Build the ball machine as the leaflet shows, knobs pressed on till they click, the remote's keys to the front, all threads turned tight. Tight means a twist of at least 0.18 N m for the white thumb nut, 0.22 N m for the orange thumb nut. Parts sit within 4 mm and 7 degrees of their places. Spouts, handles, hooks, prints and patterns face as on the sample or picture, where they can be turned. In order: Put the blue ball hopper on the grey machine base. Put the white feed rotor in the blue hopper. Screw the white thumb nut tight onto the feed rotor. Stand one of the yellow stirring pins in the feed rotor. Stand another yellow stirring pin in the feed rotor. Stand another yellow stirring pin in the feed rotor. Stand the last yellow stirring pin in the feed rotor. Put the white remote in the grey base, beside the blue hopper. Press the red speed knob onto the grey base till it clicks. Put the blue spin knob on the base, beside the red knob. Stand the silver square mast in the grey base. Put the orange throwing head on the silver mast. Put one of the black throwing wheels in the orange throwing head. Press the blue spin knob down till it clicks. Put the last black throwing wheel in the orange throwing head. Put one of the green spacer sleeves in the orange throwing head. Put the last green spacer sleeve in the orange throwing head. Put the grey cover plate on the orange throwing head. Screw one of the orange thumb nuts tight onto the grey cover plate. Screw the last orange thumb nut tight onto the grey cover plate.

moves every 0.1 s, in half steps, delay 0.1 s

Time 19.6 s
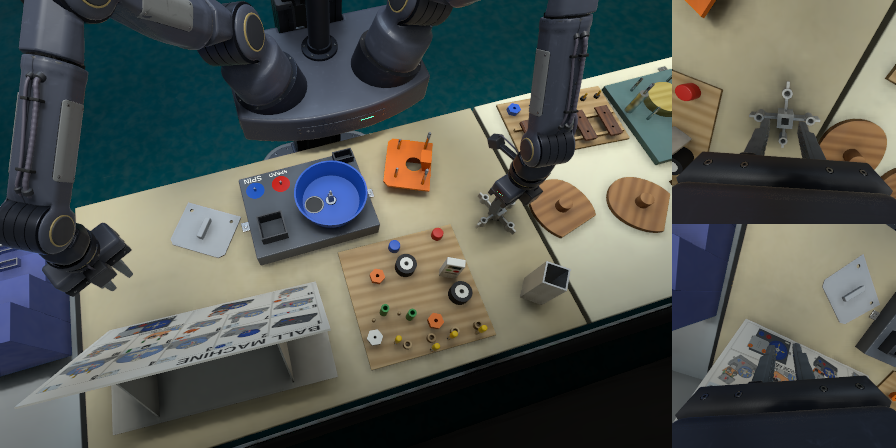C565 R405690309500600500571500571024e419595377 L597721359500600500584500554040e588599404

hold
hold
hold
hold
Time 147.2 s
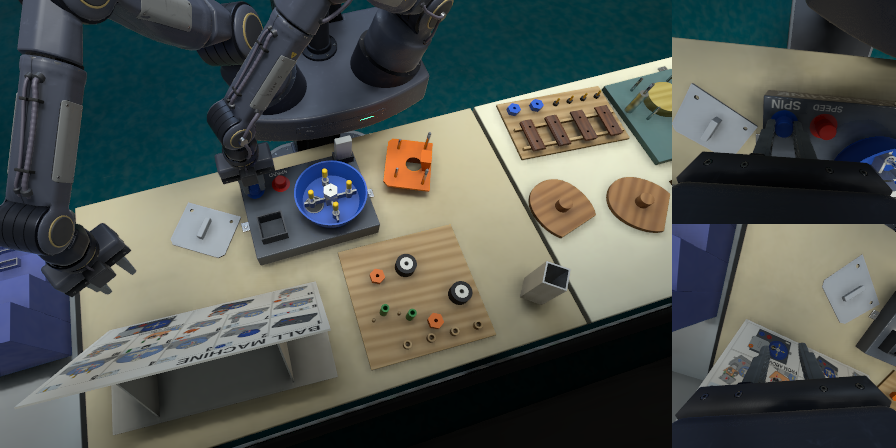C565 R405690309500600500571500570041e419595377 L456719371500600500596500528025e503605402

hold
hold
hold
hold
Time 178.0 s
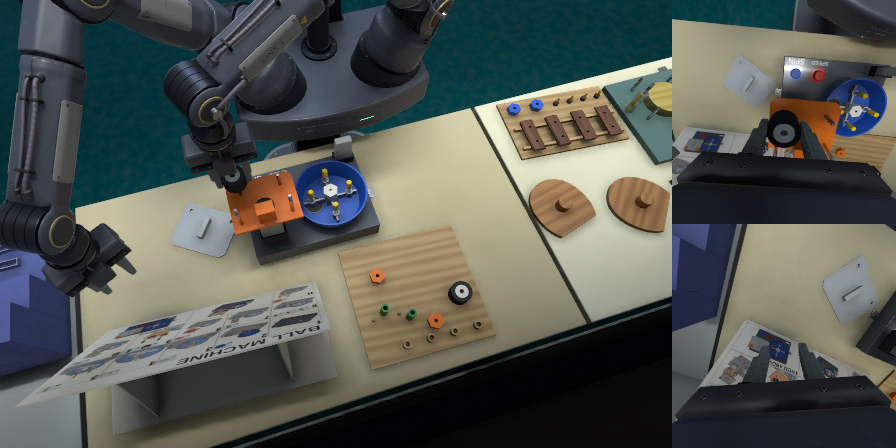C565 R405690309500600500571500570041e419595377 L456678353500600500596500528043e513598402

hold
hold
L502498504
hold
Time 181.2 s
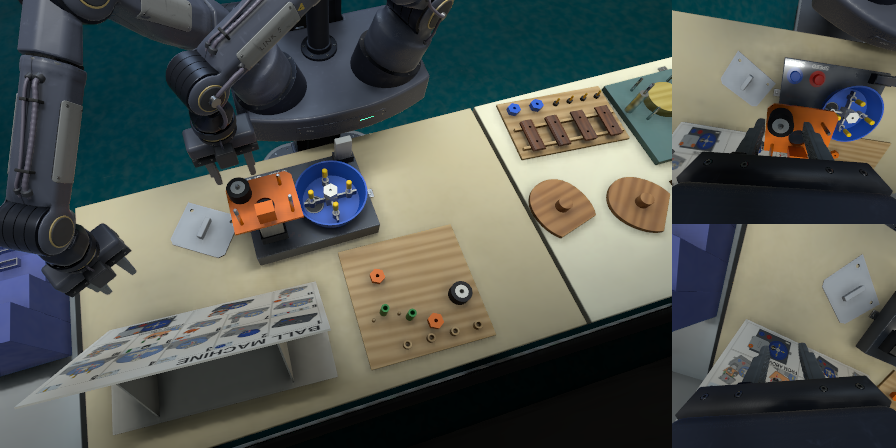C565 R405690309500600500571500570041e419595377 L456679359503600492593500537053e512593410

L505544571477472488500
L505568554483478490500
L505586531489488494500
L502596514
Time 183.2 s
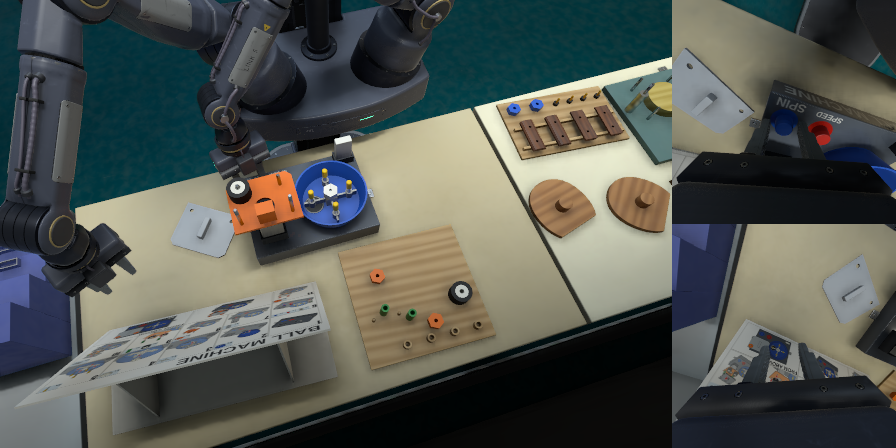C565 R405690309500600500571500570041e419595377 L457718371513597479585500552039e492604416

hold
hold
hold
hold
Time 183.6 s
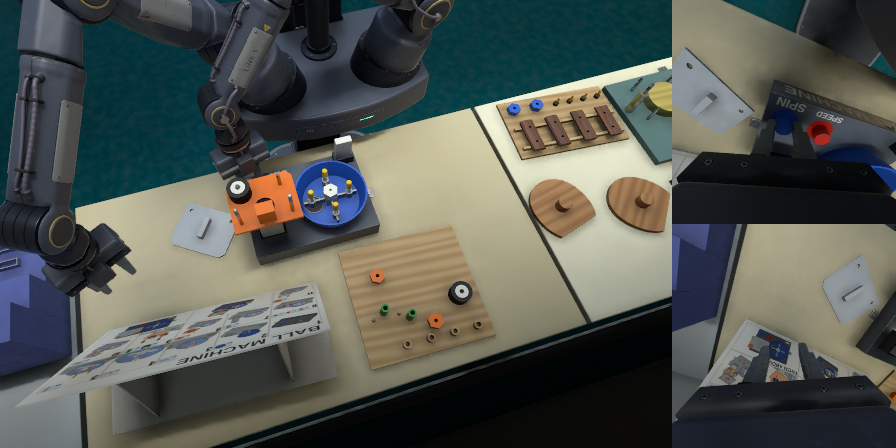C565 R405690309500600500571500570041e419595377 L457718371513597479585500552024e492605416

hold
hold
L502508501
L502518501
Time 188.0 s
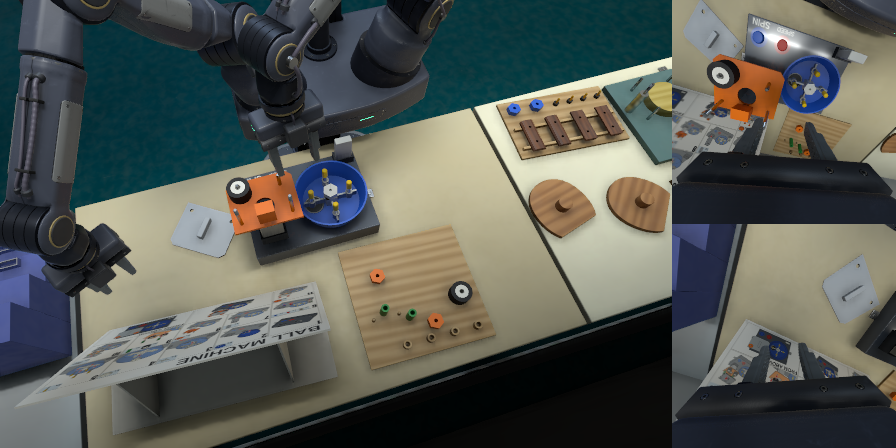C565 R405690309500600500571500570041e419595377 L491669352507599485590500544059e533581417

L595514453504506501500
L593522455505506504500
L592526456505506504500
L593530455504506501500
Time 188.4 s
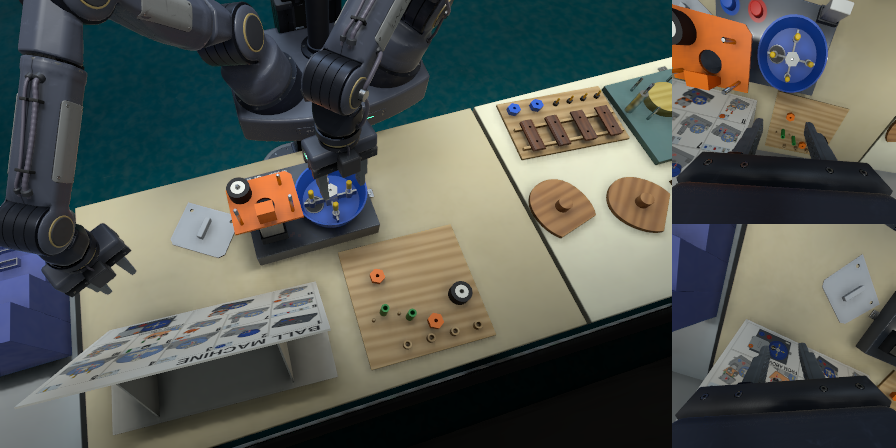C565 R405690309500600500571500570041e419595377 L511673342504599489592500540059e543583411

L591534455504506501500
L587540457503506502500
L587544457503506502500
L587546457504506501500
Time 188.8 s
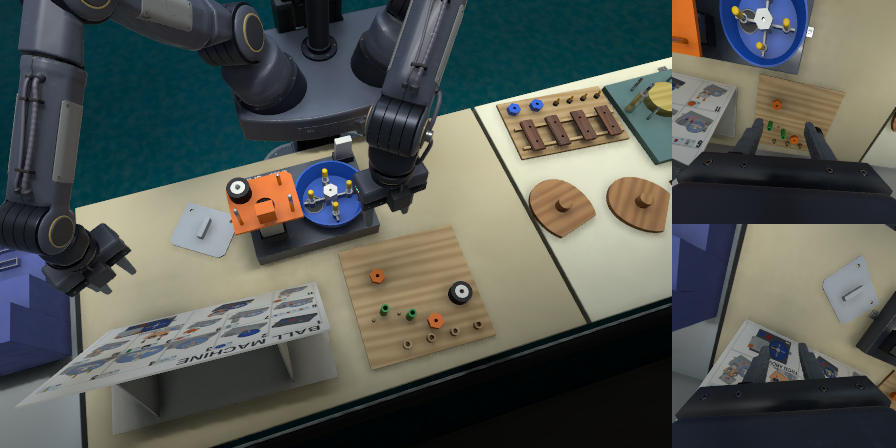C565 R405690309500600500571500570041e419595377 L530682331503600492594500535059e551588403

L584548460506506502500
L585554459504506501500
L583556459503506502500
L580558462503506502500
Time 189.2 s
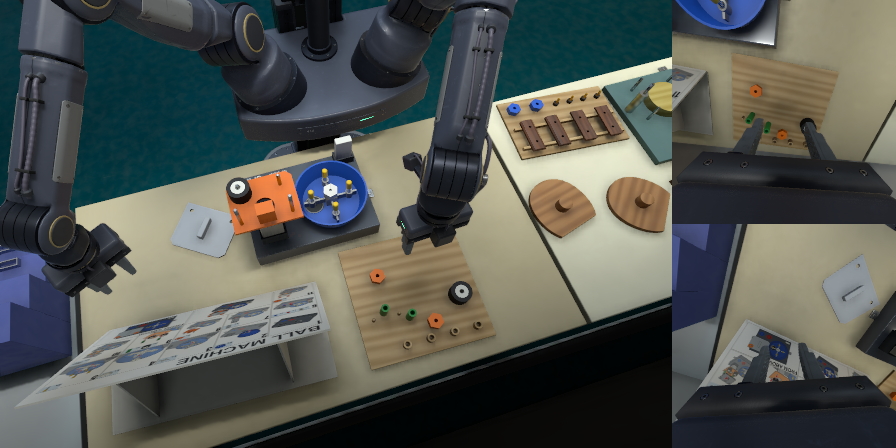C565 R405690309500600500571500570041e419595377 L548694322501600496595500531059e559597393

L580562462504506501500
L573566465503506500500
L567570467503504500500
L553568475502504501500
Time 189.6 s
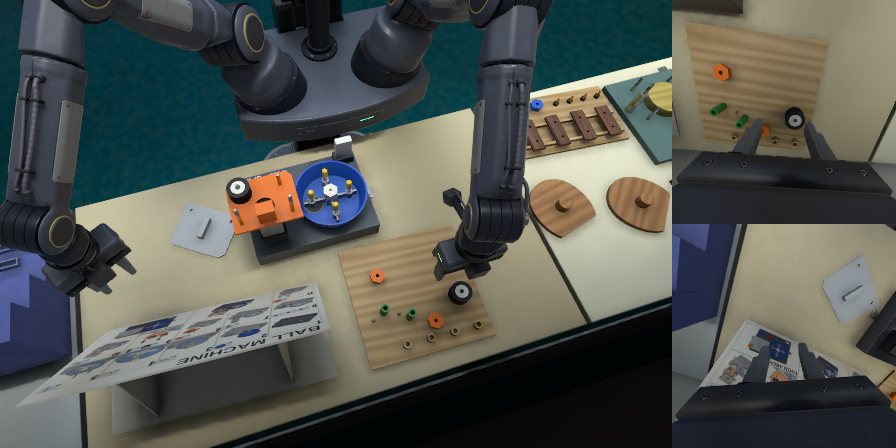C565 R405690309500600500571500570041e419595377 L564708314500600499596500527059e566610383

L539566481
L519548491
L506530499
L502514501
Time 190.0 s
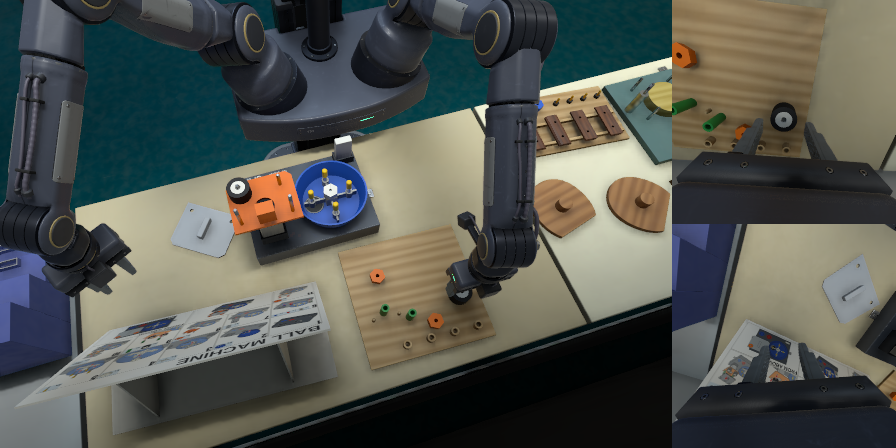C565 R405690309500600500571500570041e419595377 L569720311500600500597500526059e568619378

L500504503500500500500
hold
hold
hold
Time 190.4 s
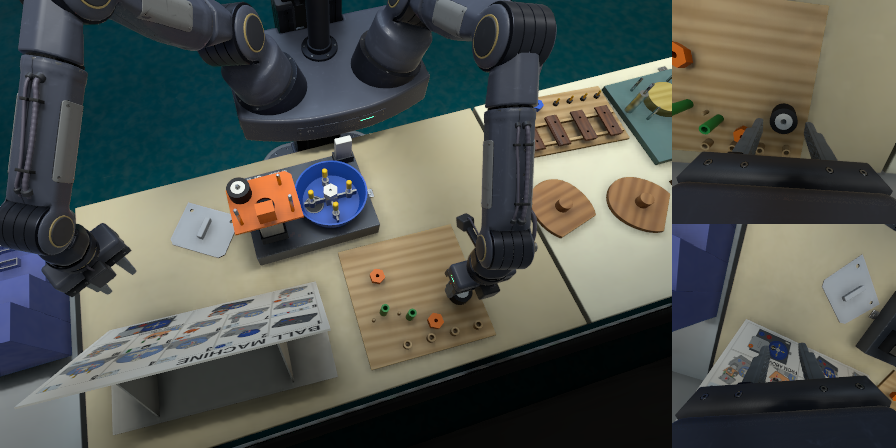C565 R405690309500600500571500570041e419595377 L569720311500600500597500526059e568619378

hold
hold
hold
hold
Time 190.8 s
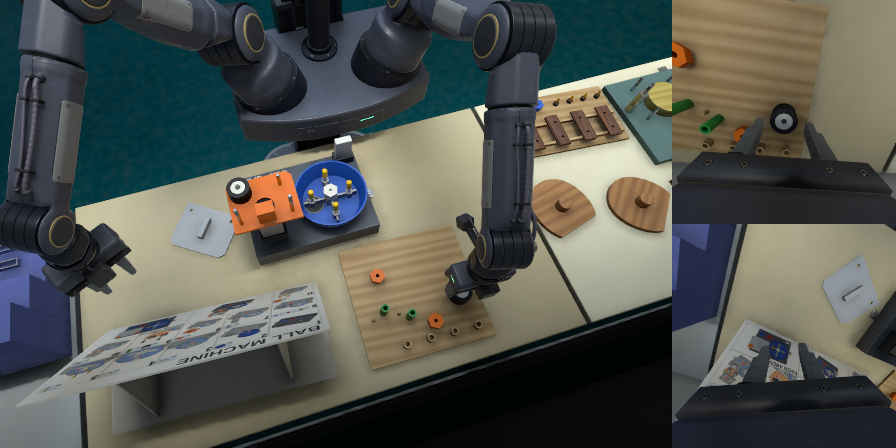C565 R405690309500600500571500570041e419595377 L569720311500600500597500526059e568619378

hold
L502520501
L502540501
L500544503
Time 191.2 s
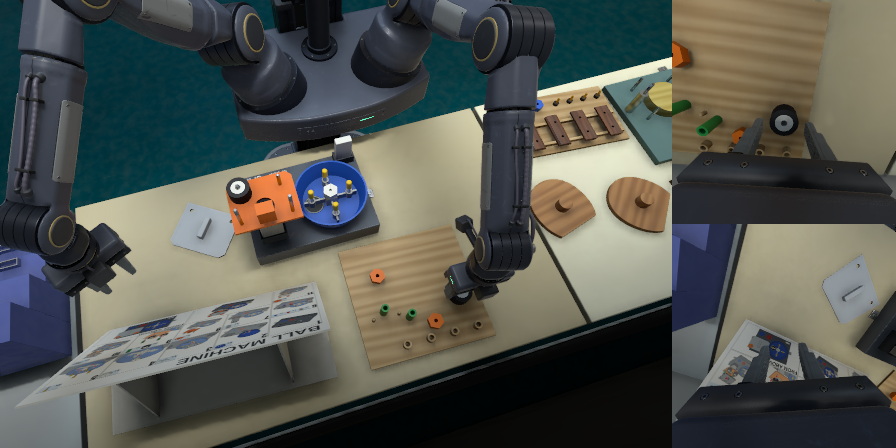C565 R405690309500600500571500570041e419595377 L569724311500600500597500526059e568622377

L500534503
L502518504
hold
hold
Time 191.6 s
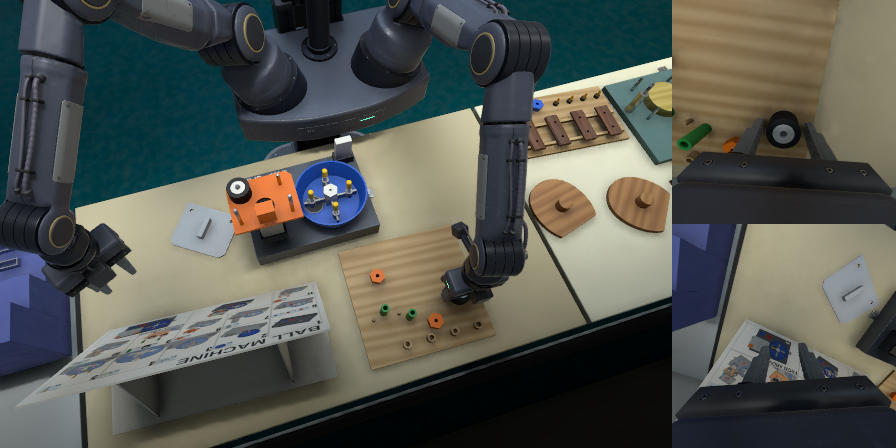C565 R405690309500600500571500570041e419595377 L569729311500600500597500526059e568625375

L500498500500500500460
L500498500500500500460
L500498503500500500460
hold
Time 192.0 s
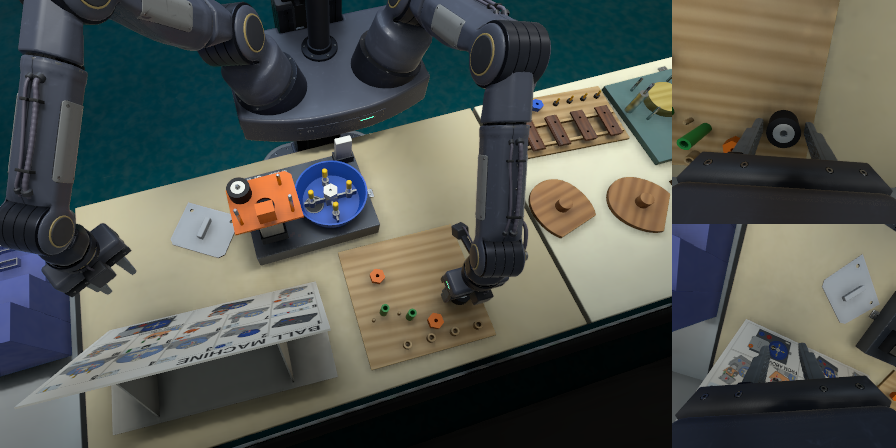C565 R405690309500600500571500570041e419595377 L569729311500600500597500526044e568625375

L500498503500500500460
L502498501500500500490
L502498501500500500490
L500498503500500500490
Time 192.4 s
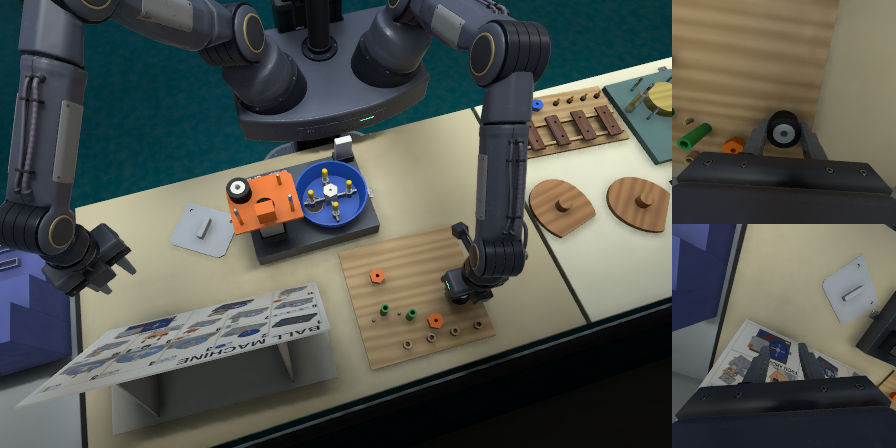C565 R405690309500600500571500570041e419595377 L569729311500600500597500526043e568625375

hold
hold
hold
hold
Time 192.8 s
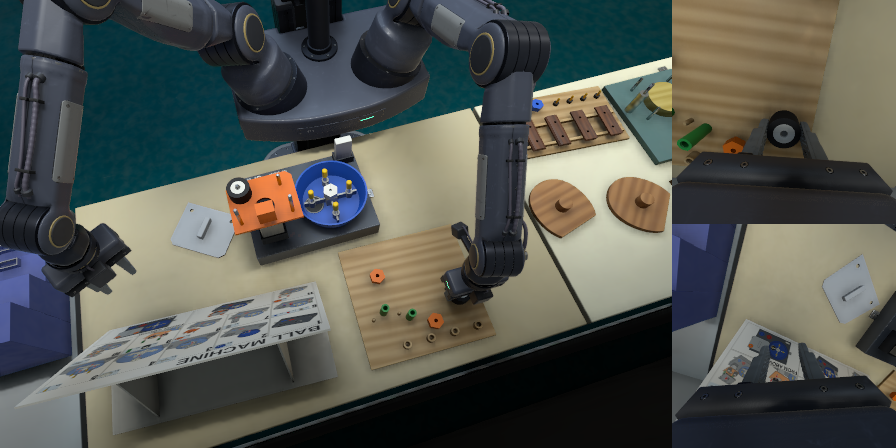C565 R405690309500600500571500570041e419595377 L569729311500600500597500526043e568625375

hold
L498472503
L494444505
L478420513
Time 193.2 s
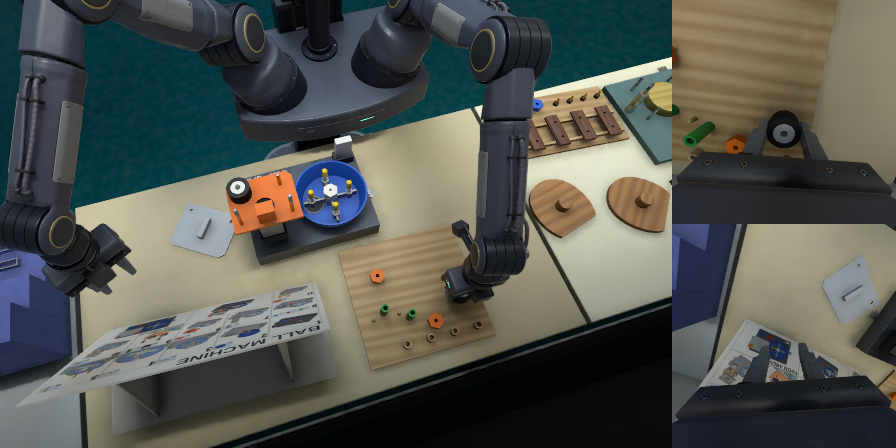C565 R405690309500600500571500570041e419595377 L568723311500600500597500526043e568621377

L461410523
L443408530
L434416536500500500500
L429424539
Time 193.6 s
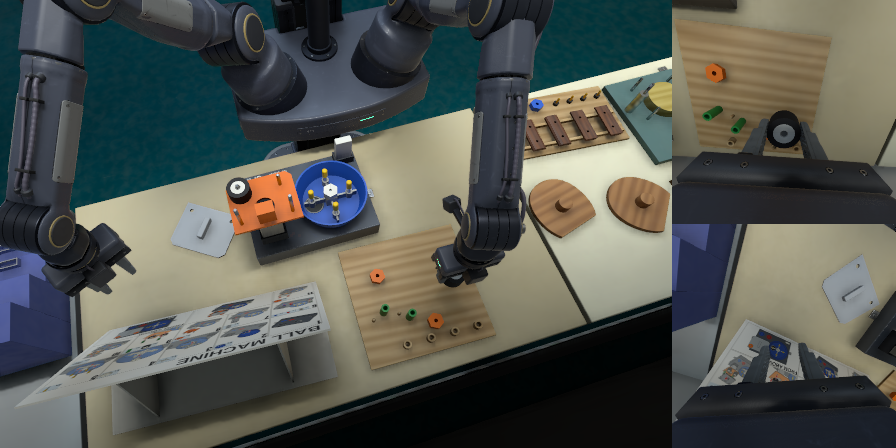C565 R405690309500600500571500570041e419595377 L555703318500600500597500526043e563606385

L425430541
L422434542
L421440543
L418444544
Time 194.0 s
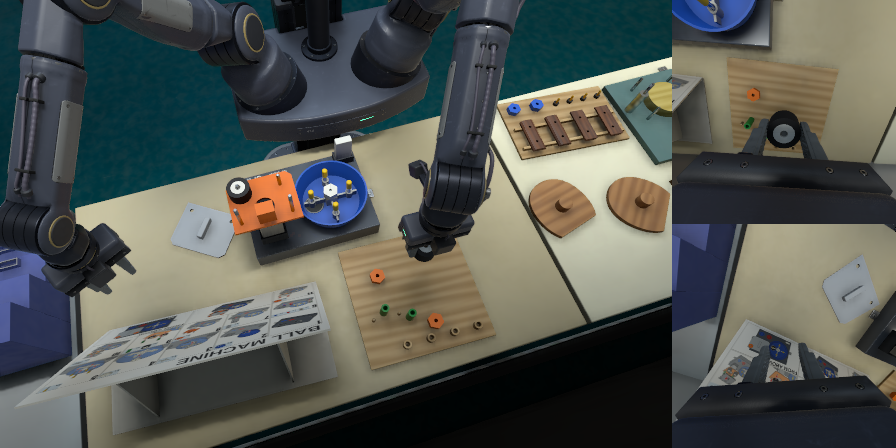C565 R405690309500600500571500570041e419595377 L540691326500600500597500526043e556595394

L415446544
L413448547
L413452547500498500500
L413456547
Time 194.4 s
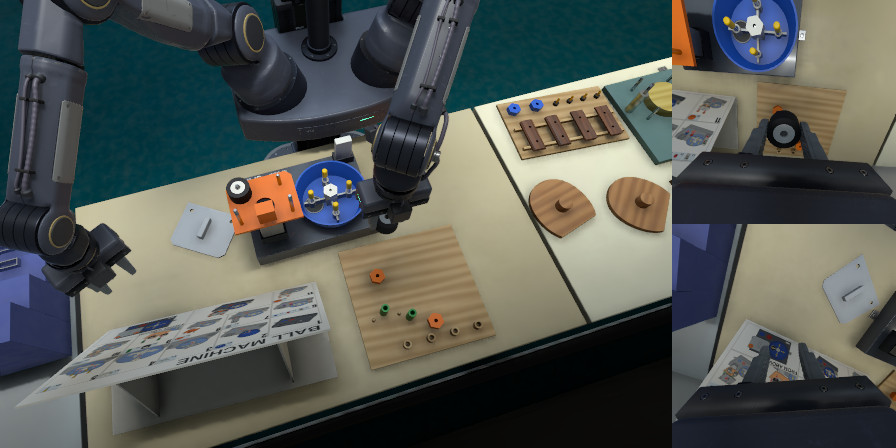C565 R405690309500600500571500570041e419595377 L521680335500600500596500527043e549589402

L410458548
L409462549
L407466548
L406472550
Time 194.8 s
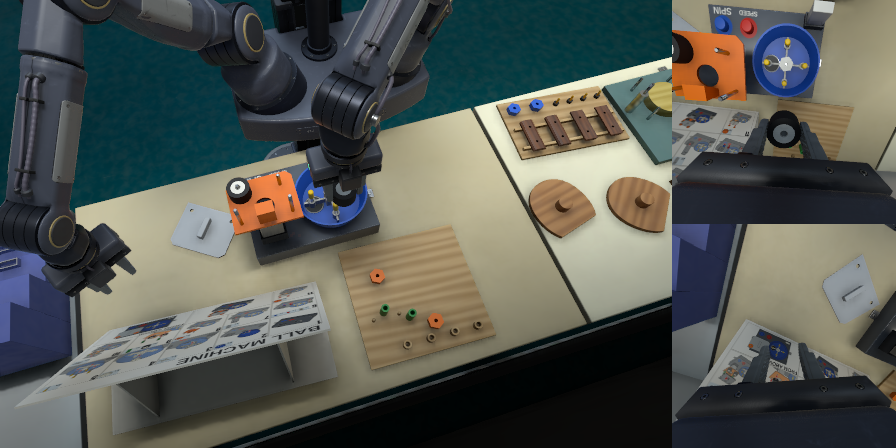C565 R405690309500600500571500570041e419595377 L501672345501600500596500527043e541585407

L407480548
L409492549
L413506547499498502500
L430524538
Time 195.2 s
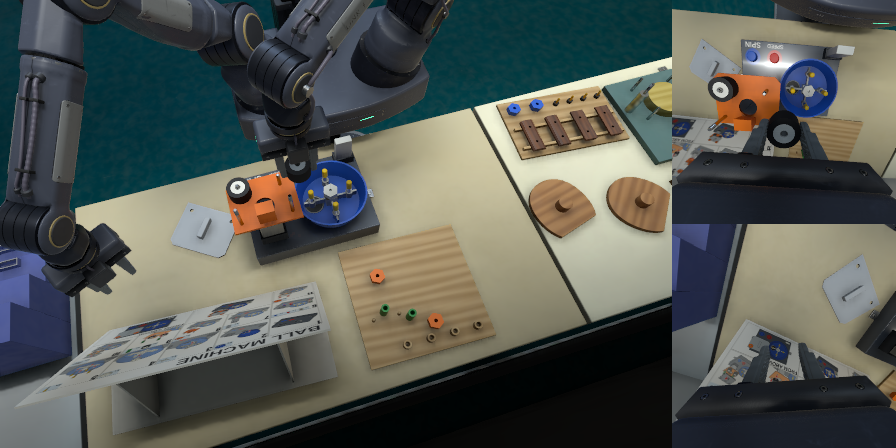C565 R405690309500600500571500570041e419595377 L481670355500600500596500528043e531585410

L454538525
L478540513
L495530506
L503514502
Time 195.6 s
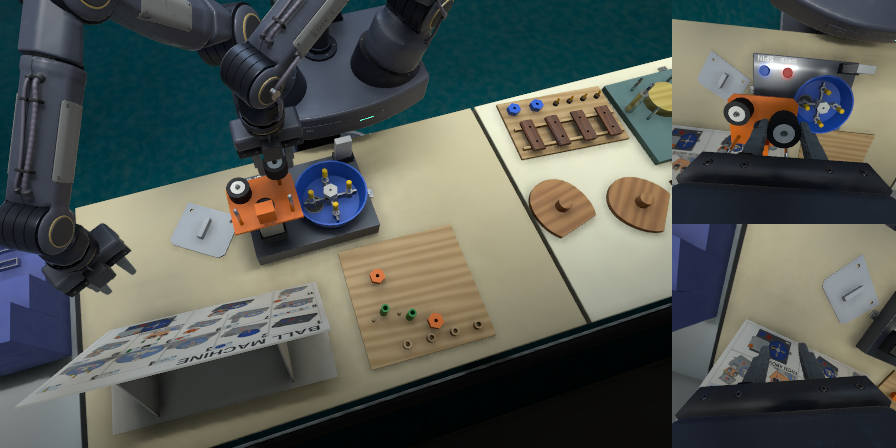C565 R405690309500600500571500570041e419595377 L475678359500600500596500528043e526587409

L503504502
hold
hold
hold
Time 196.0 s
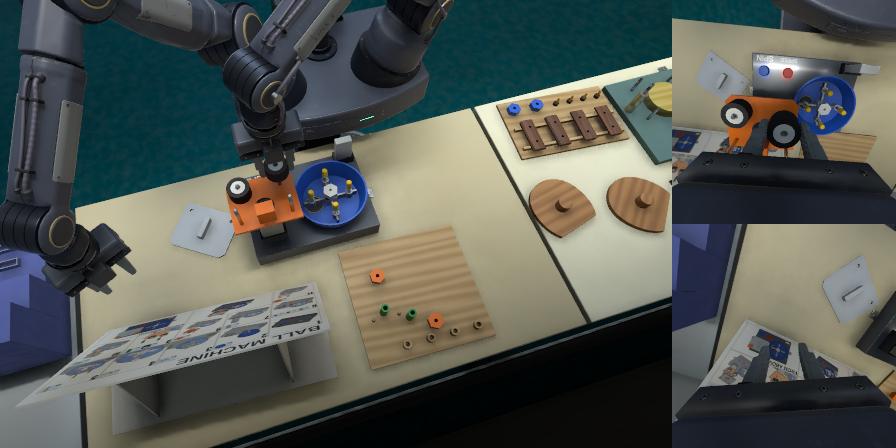C565 R405690309500600500571500570041e419595377 L475679359500600500596500528043e526587409

hold
hold
L502506501
L500514500
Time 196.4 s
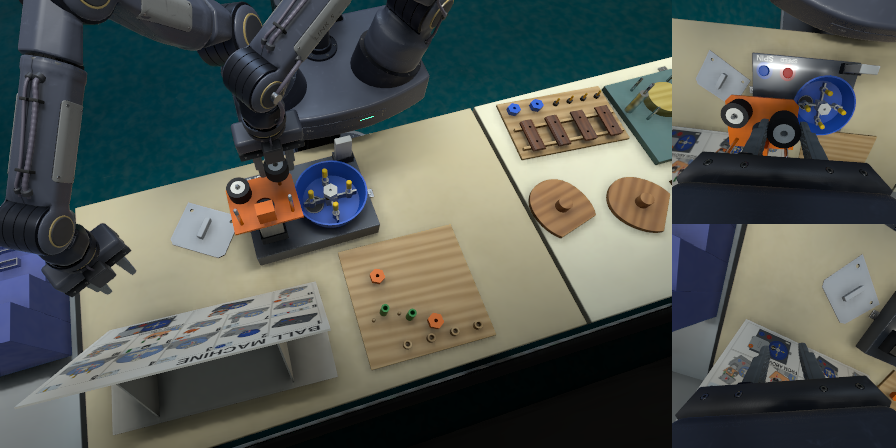C565 R405690309500600500571500570041e419595377 L475679358500600499596500528043e526588409

L502518501
L502518501
L502512501
hold
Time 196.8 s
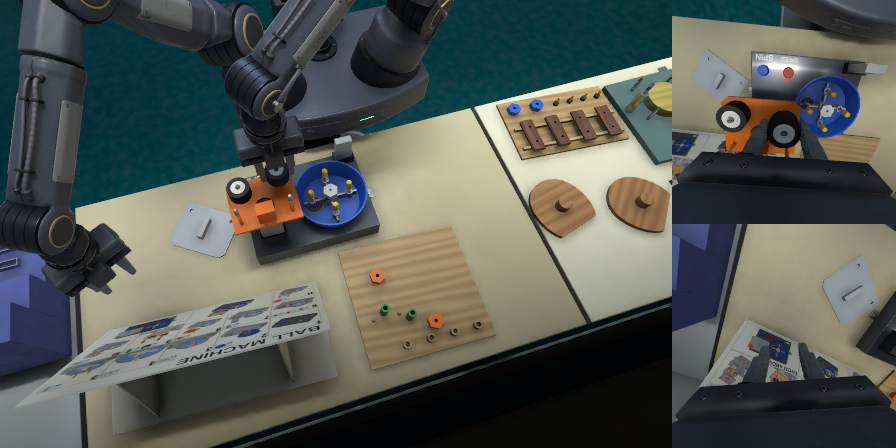C565 R405690309500600500571500570041e419595377 L475683358500600500596500528043e525589408

L502498504
hold
L500500503
L500514503
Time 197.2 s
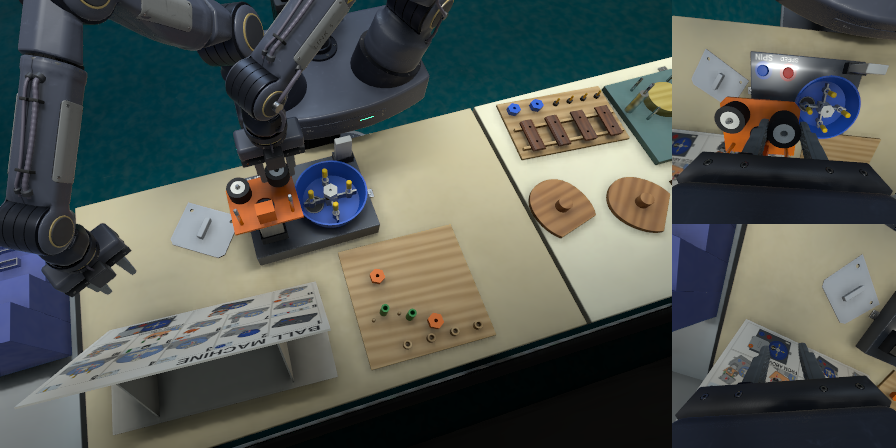C565 R405690309500600500571500570041e419595377 L475683358500600499596500528043e525589408

L500528503
L502532501
L502526501500500500510
hold
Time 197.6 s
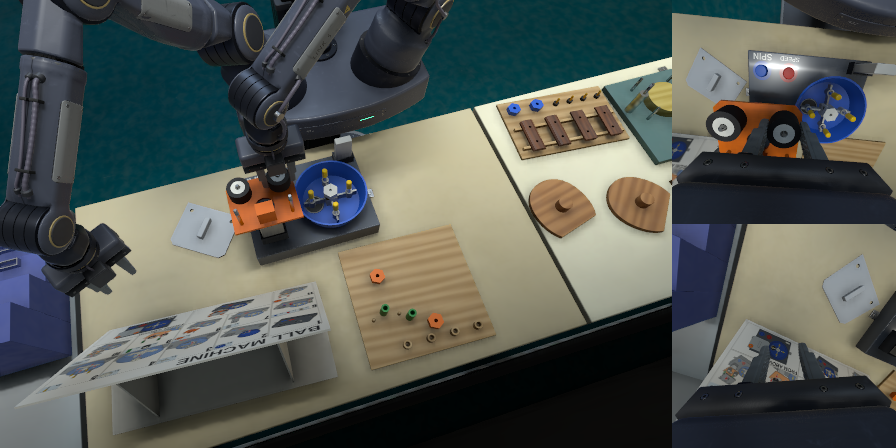C565 R405690309500600500571500570041e419595377 L475689358500600500596500528043e523591406

L502502504
hold
hold
hold
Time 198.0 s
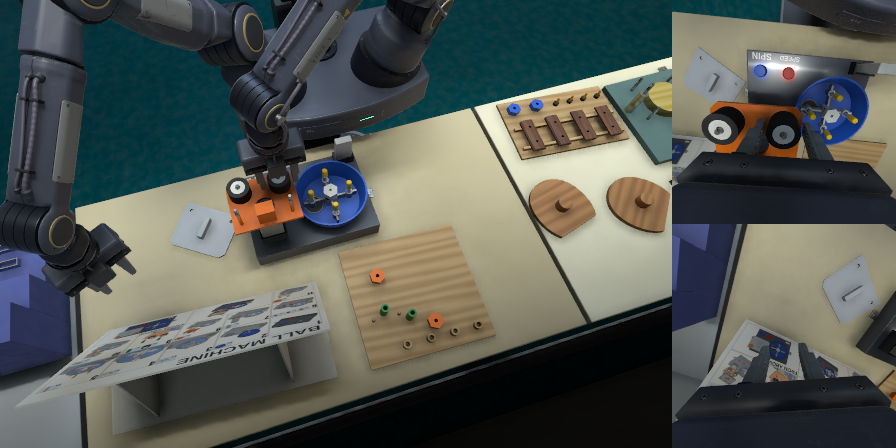C565 R405690309500600500571500570041e419595377 L475690358500600500596500528053e523591406

L502470501
L504442498
L514424488
L529424474500500500477
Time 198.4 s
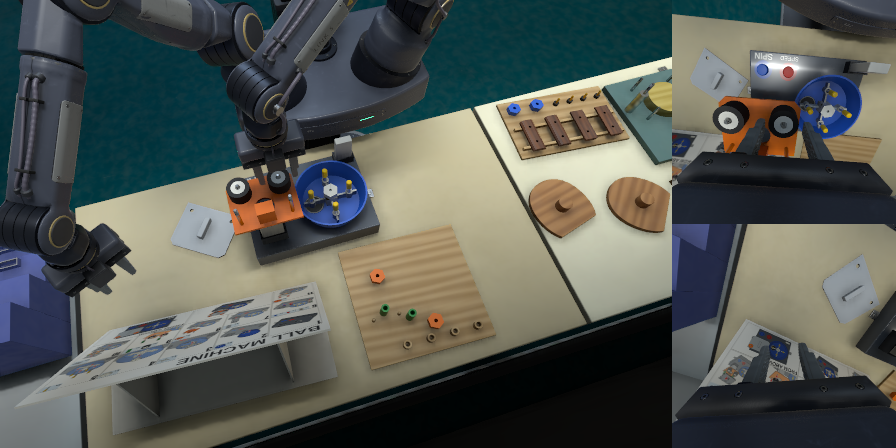C565 R405690309500600500571500570041e419595377 L476680357500600500596500528053e526588408

L547440453
L563460435500502500500
L573486425
L577504423
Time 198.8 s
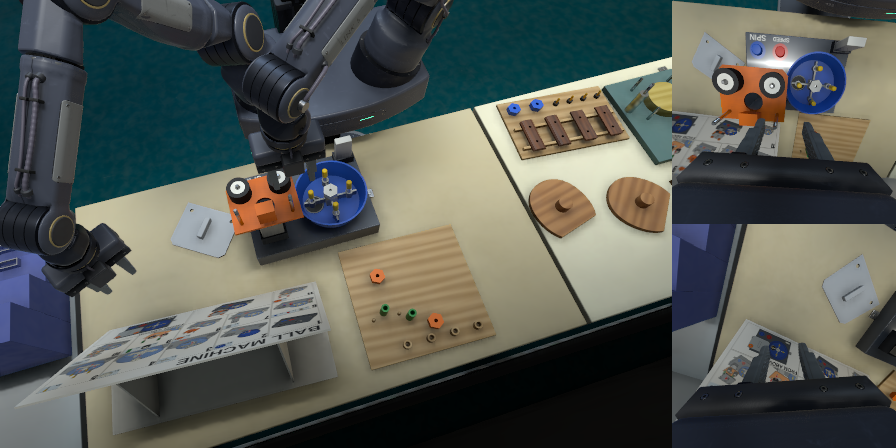C565 R405690309500600500571500570041e419595377 L488671343500600500596500527043e533589404

L575518426
L572528426
L572538426500502500500
L570544430
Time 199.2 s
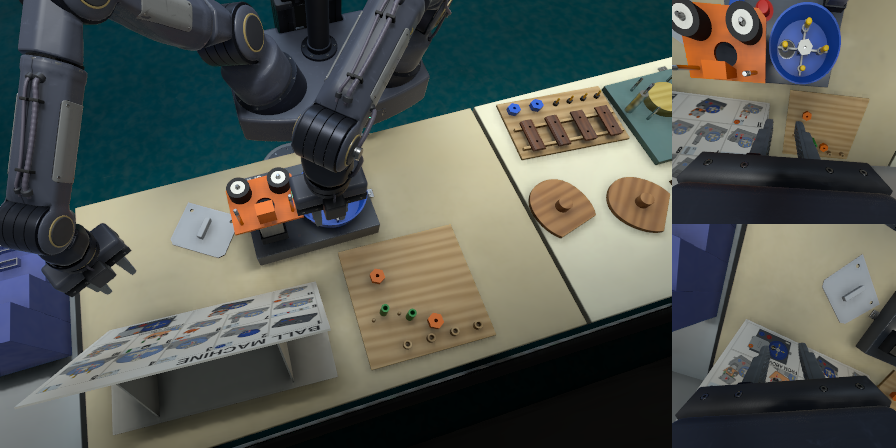C565 R405690309500600500571500570041e419595377 L504677327500600500596500526030e538595394

L568552431
L566558434
L561564441
L556570444
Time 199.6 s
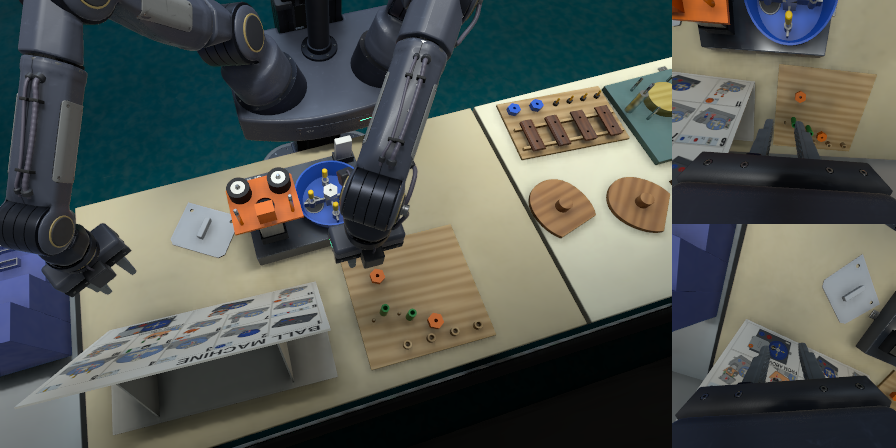C565 R405690309500600500571500570041e419595377 L518689312500600501597500526030e542607383

L551582448
L541586458
L530584473
L518574486
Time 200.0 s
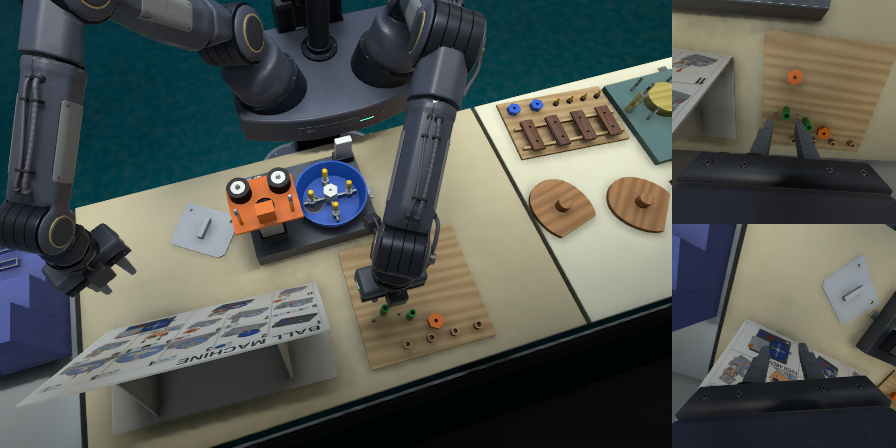C565 R405690309500600500571500570041e419595377 L527708303500600501597500526030e544621374

L508556496
L503536500
L500514500
L500504503
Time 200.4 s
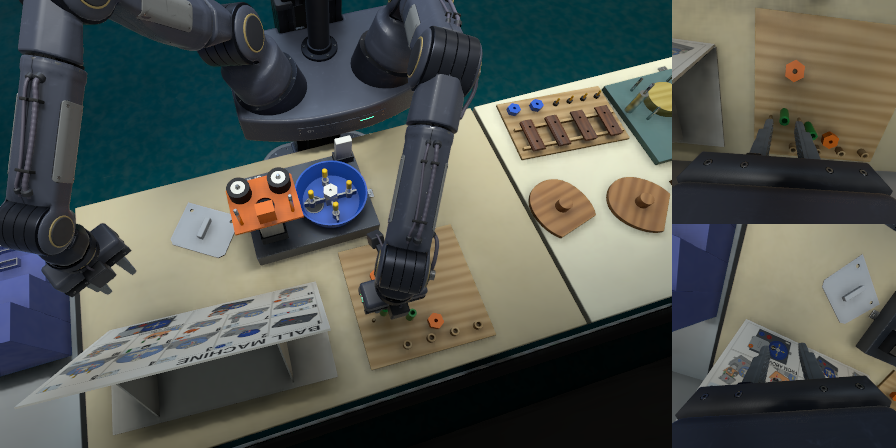C565 R405690309500600500571500570041e419595377 L527717302500600500597500526030e544627372

hold
L500498503500502500500
hold
hold
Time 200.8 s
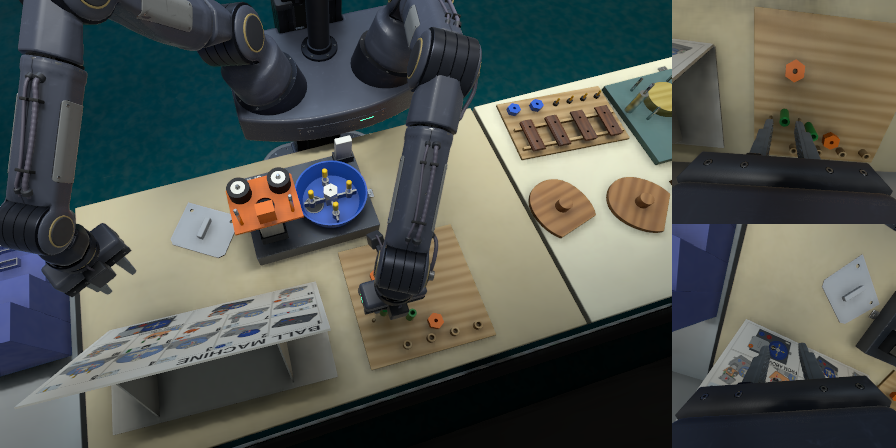C565 R405690309500600500571500570041e419595377 L527717302500600500597500525030e544627372

hold
hold
hold
L503518502
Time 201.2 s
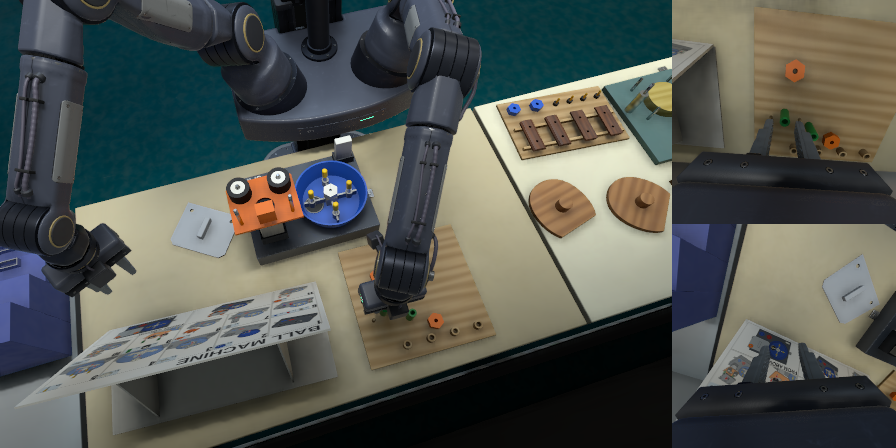C565 R405690309500600500571500570041e419595377 L527717302500600500597500525030e544627372

L503538502
L503544502
L503532502
L502518504
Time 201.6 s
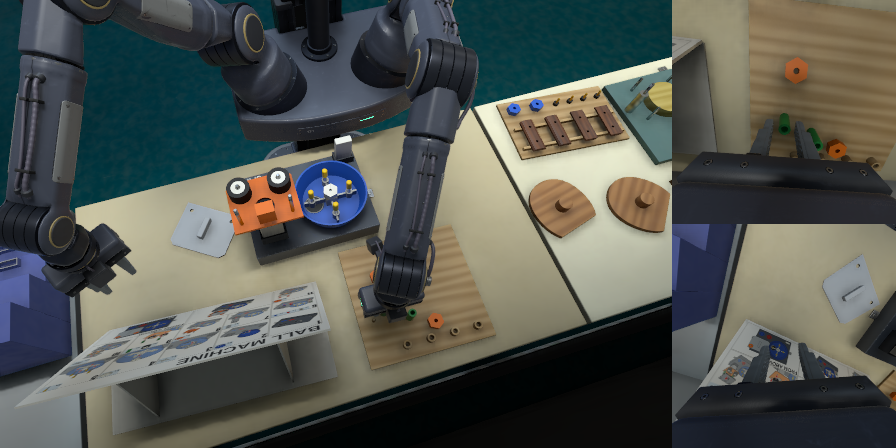C565 R405690309500600500571500570041e419595377 L528725302500600500597500525030e544631370

hold
hold
L502498501498498499470
hold
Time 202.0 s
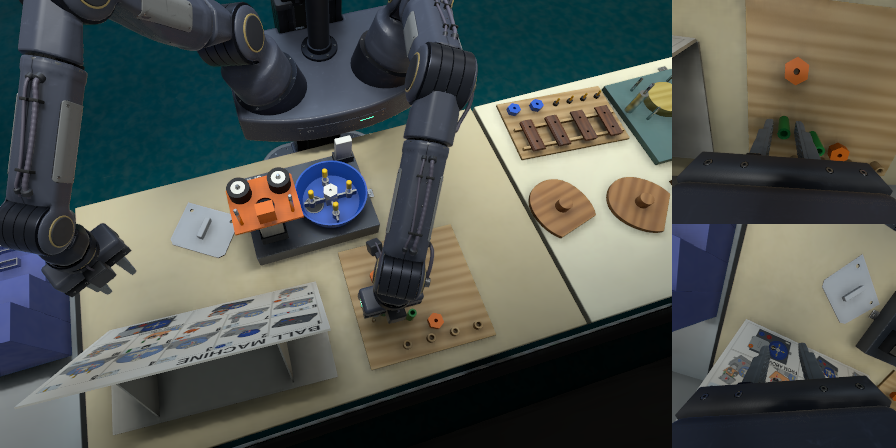C565 R405690309500600500571500570041e419595377 L528726302500600500597500526030e544631370

L502498504500500500500
L502498504
hold
hold
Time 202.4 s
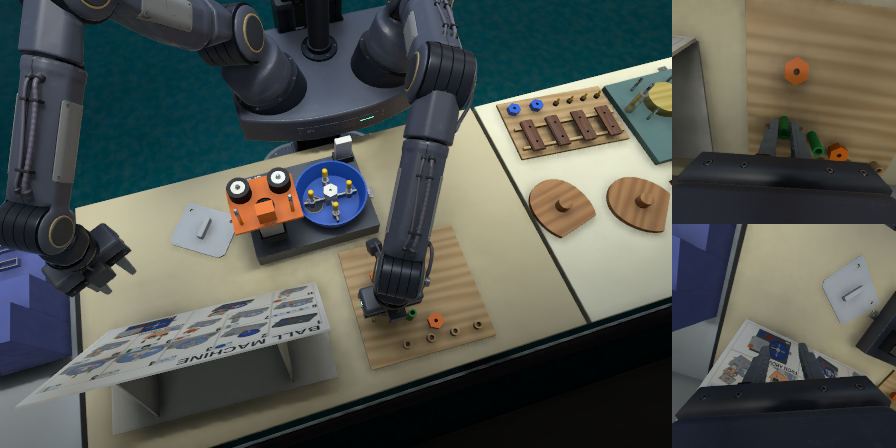C565 R405690309500600500571500570041e419595377 L528726302500600500597500526015e544631370

hold
hold
L502470501
L500438503
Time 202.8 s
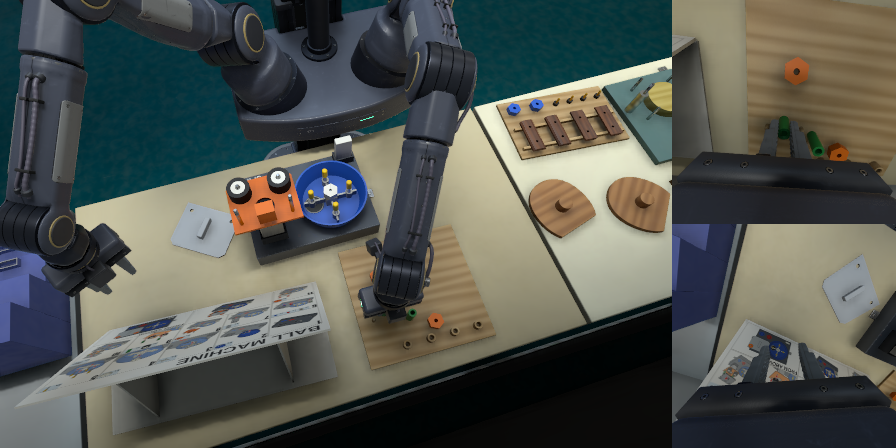C565 R405690309500600500571500570041e419595377 L528724302500600500597500526015e544630371

L494408505
L484400511
L470394517
L453402527
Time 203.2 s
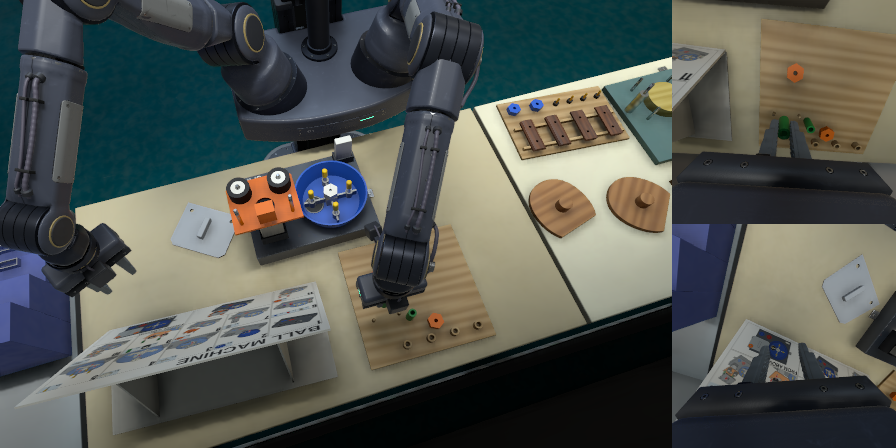C565 R405690309500600500571500570041e419595377 L524703303500600500597500526015e543619376

L437412535
L429420539500498500500
L423430540
L419436542
